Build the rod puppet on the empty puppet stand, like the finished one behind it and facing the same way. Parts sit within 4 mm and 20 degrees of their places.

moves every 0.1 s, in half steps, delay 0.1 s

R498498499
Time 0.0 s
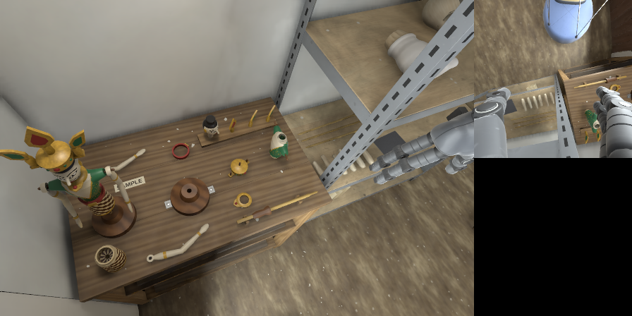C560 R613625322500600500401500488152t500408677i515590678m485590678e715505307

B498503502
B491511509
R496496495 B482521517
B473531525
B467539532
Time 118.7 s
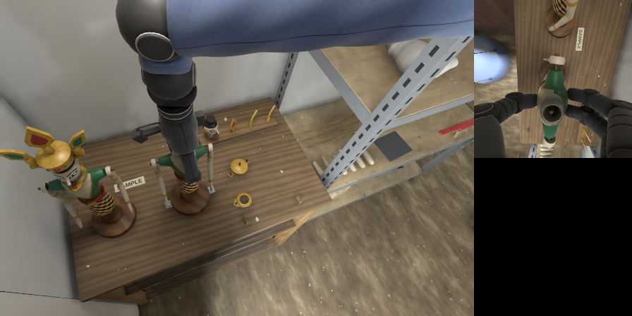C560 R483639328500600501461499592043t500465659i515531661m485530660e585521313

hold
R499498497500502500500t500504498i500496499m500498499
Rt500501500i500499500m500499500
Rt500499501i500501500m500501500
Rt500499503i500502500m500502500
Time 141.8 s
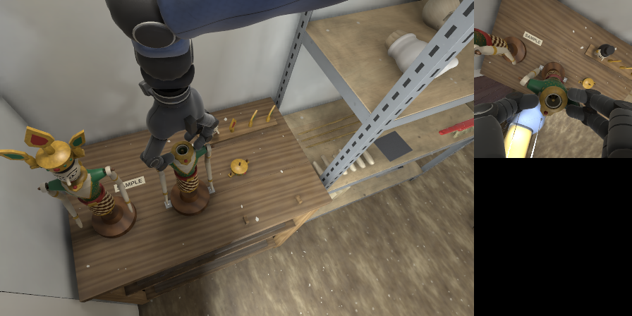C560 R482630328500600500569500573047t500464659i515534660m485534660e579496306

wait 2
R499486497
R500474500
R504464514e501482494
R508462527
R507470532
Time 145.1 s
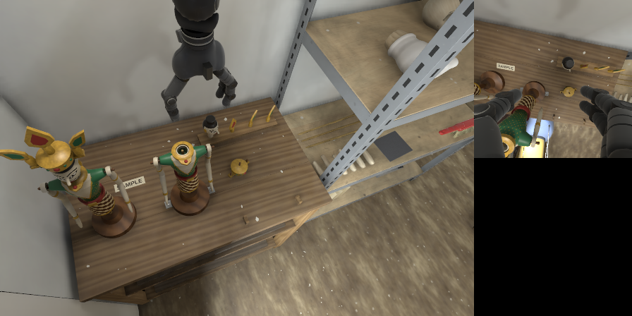C560 R491634368500600500590500544102t500433677i515557678m485559678e576510309

R517584569504538500500t500509500i500488500m500489500
R512586552504534500500t500509500i500489500m500488500
R508584534504526500500t500509500i500495500m500489500
R504580521503520499500t500509500i500496500m500495500
R501564507502514501500t500509500m500496500
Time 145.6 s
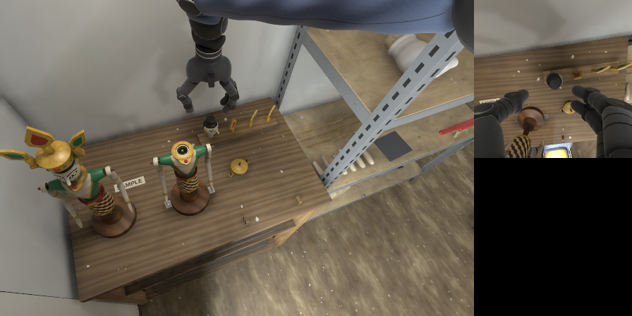C560 R494656382501600500599499517075t500446677i515544678m485544678e569530310

R498542499t500501500i500499500m500499500
R500520496t500502500i500496500m500495500
R500508496503500499500t500503500i500499500m500499500
Rt500505500
Rt500505500
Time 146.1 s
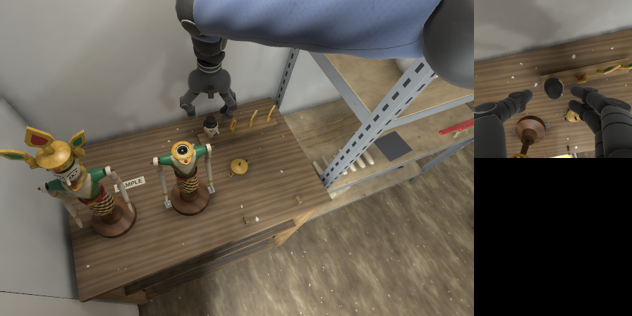C560 R494663383500600501599499514066t500453677i515541678m485541678e568535310

Rt500501500i500499500m500499500
Rt500504499i500497499m500497499
Rt500502500i500501500m500501500
Rm500501500
hold
R500494496i500501500
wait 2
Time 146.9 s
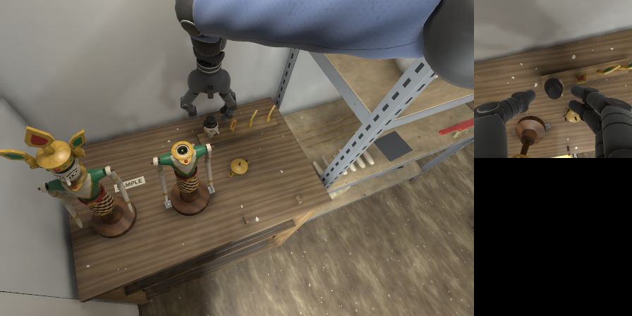C560 R494663383500600501599499514062t500457677i515542678m485541678e568535310

hold
R501506498
R503516499
R504530497501500503500
R503538499
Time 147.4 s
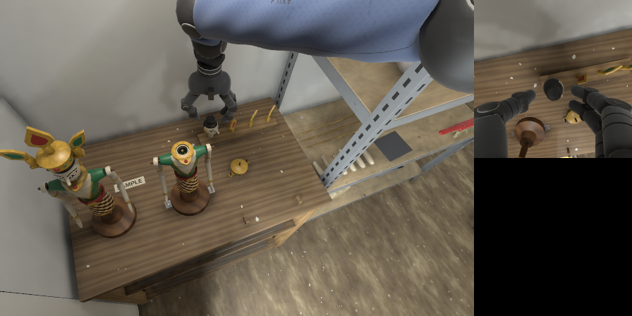C560 R494666383500600501599500514062t500457677i515542678m485541678e568537310

R504544497
R499540497
R499528497
R500516496
R500504496
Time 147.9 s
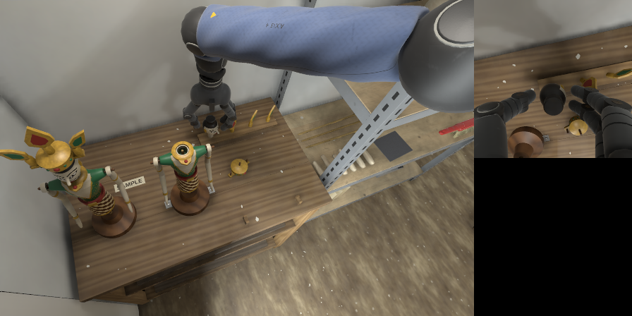C560 R494676383499600501599500514062t500457677i515542678m485541678e566544309

hold
hold
R499496497t500504500i500496500m500496500
Rt500505500i500495500m500495500
Rt500505500i500495500m500495500
Rt500505500i500495500m500495500
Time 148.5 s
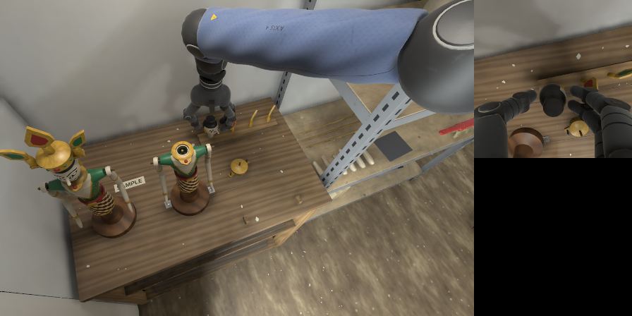C560 R494676383499600501599501514055t500460677i515539678m485538678e566544309

Rt500505500i500495500m500495500
Rt500505500i500495500m500495500
Rt500505500i500495500m500495500
Rt500505500i500495500m500495500
Rt500500499i500495500m500500499
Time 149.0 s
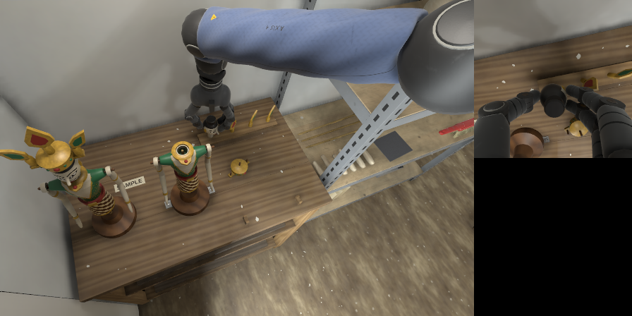C560 R494676383499600501599501514043t500467677i515532678m485532678e566544309

Rt500502499i500499500m500498499
Rt500506498i500498499m500496499
Rt500509498i500496499m500493499
Rt500509498i500495499
hold
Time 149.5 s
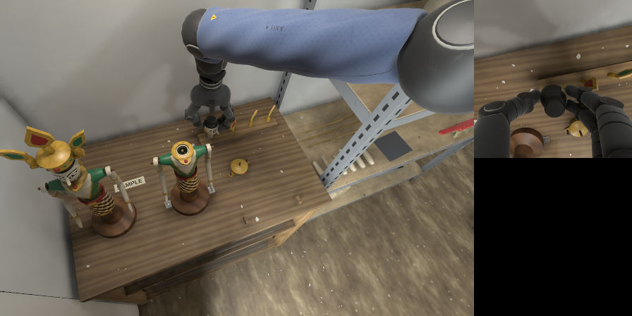C560 R494676383499600501599501514041t500468676i515531678m485532678e566544309

Ri500494498m500493498
hold
hold
hold
R499484497
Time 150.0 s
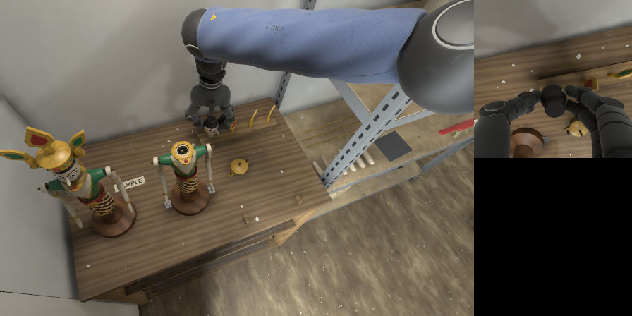C560 R494676383499600501599501514041t500468676i515531678m485532678e566544309

R499472497
R500458496
R499448493
R497426485500504500500
R494406474500510500500
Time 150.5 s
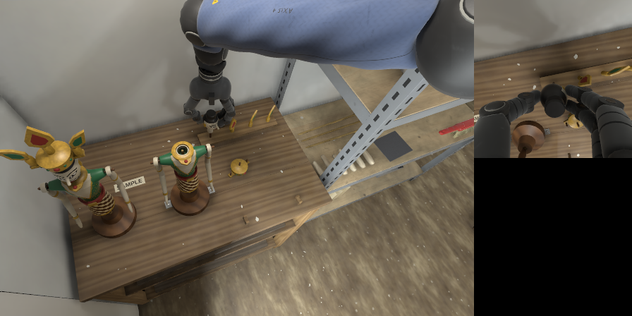C560 R494665382499600502599501513041t500468676i515531678m485532678e570536310

R492390461498514499500
R490384453497516498500
R486380447497518498500
R486384444497522498500
R484386438497524498500
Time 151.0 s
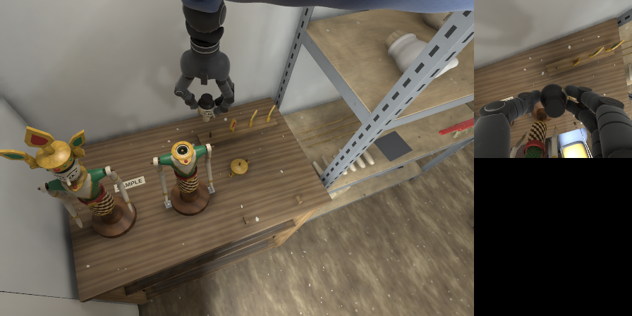C560 R491635370500600501600501497041t500468676i515531678m485532678e580517311

R482390433497524496500e501430487
R482394426496524495500e490420481
R479398419495522497500e488416477
R478410412497522498500e492424477
R478424408497520496500e489432475
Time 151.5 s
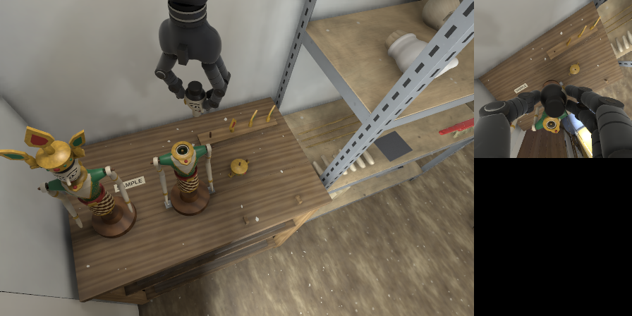C560 R486609351501600500597499476041t500468676i515531678m485532678e582494307

R480450409497516498500e489446478
R479474415497512498500e487470486
R481502427497508498500e488500498
R484522443498506499500e488518505
R492528466498504499500
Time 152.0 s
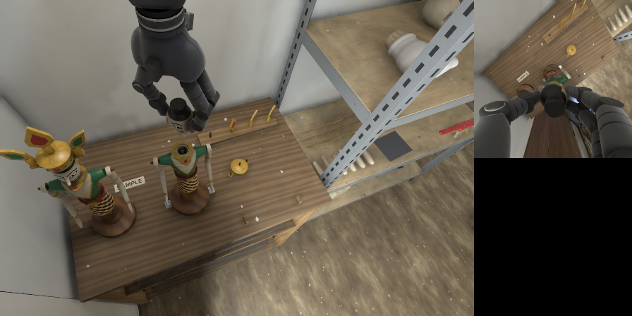C560 R482604331502600499594497466041t500468676i515531678m485532678e581487304

R497522485
R498510495
R497502496
hold
hold
hold
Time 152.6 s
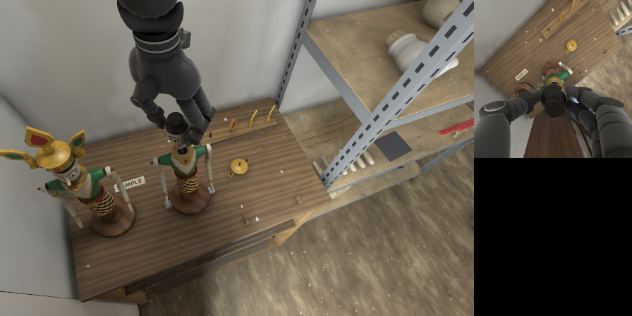C560 R481608329503600498594497465041t500468676i515531678m485532678e580489304

R502500497
R504502493
R505504491498500499500
R504506493
R500508496
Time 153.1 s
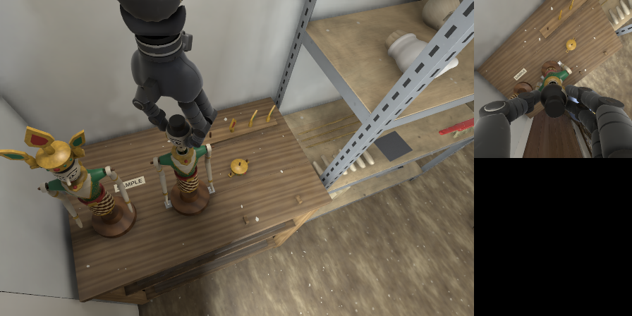C560 R482609328503600497594496465041t500468676i515531678m485532678e581490305

R499508497
R499508497
R500508496
R500510496
R499508497
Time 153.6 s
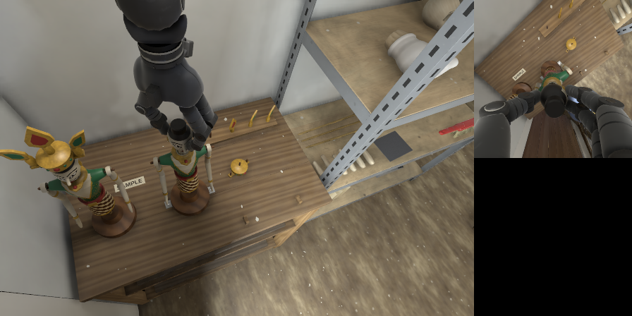C560 R482612328503600497594496465041t500468676i515531678m485532678e581492305

R499508497
R497508496
R497508496
R499508497
R499508497
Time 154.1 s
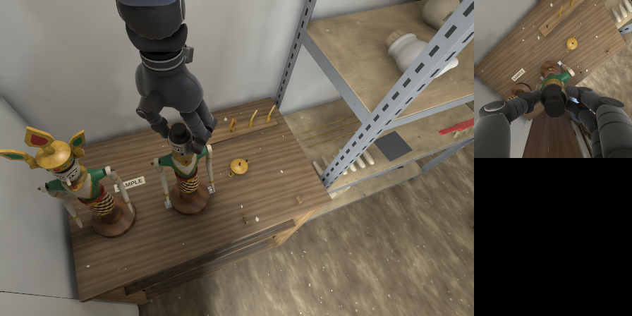C560 R482615328503600497594496465041t500468676i515531678m485531678e580494306

R500508496
R499506497
R499502497
hold
hold
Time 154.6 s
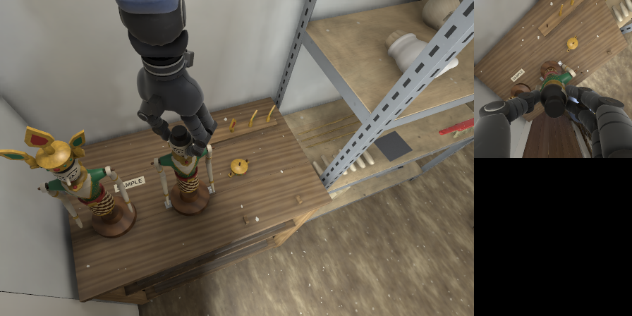C560 R482617328503600497594496465041t500468676i515531678m485531678e580495306

hold
hold
hold
hold
Rt500505499i500496499m500495499
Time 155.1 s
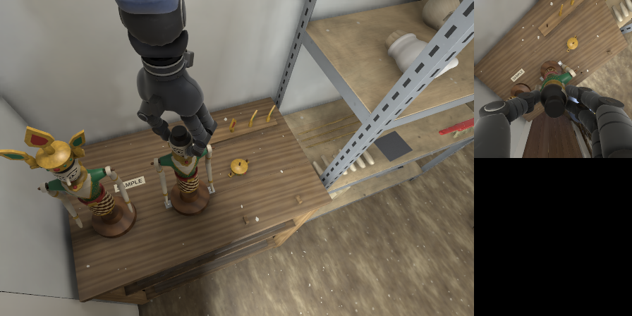C560 R482617328503600497594496465041t500468676i515531678m485531678e580495306

Rt500502500i500499500m500499500
Rt500499500i500501500m500501500
Rt500498500i500502500m500502500
Rt500497500i500503500m500503500
Rt500495500i500505500m500504500
Rt500494500i500506500m500506500
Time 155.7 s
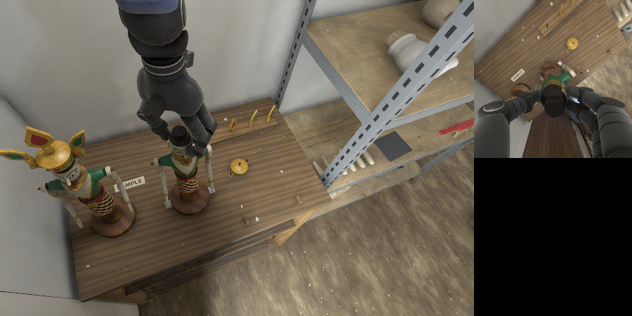C560 R482617328503600497594496465046t500465677i515533678m485534678e580495306

Rt500495500i500505500
hold
hold
hold
Ri500501500
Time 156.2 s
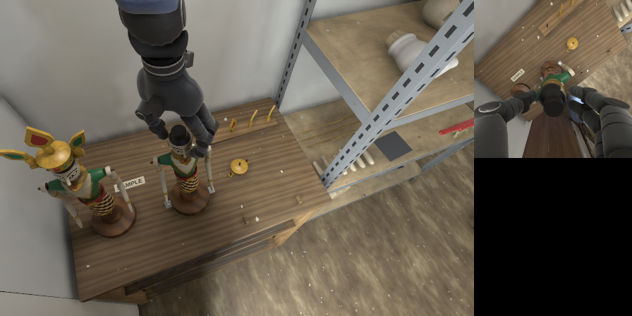C560 R482617328503600497594496465057t500459677i515539678m485539678e580495306

hold
hold
R499486497
R499472497
R497456498
R498448499t500496500i500504500m500504500
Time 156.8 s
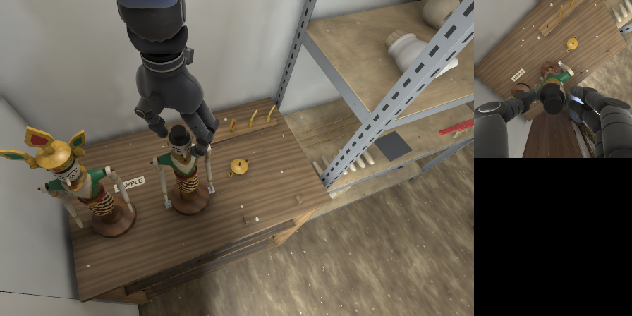C560 R482614329503600497594496465058t500459677i515540678m485539678e581492305

R502450501501500498500t500495500i500505500m500505500
R512460507e502478492
R529484518e519490499
R549508532503498499500
R569536541504496500500
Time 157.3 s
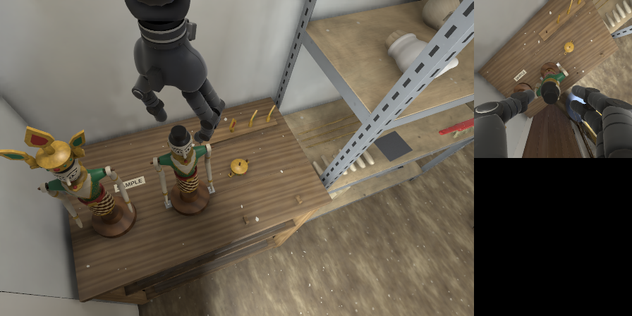C560 R486605332504600498594496465067t500455677i515544678m485544678e585488305

R578554546506496501500
R578570546507496499500
R569578541510496499500
R561588534510496499500e531546518
R554596530510496499500e528546516
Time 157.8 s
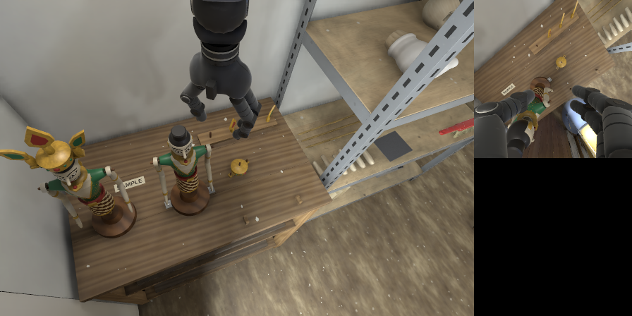C560 R506623344504600504595498469067t500455677i515544678m485544678e599497309

R546600524510494499500
R538606519510494499500
R529610514511496501500
R522614510511496501500
R515614506509496500500e505602516
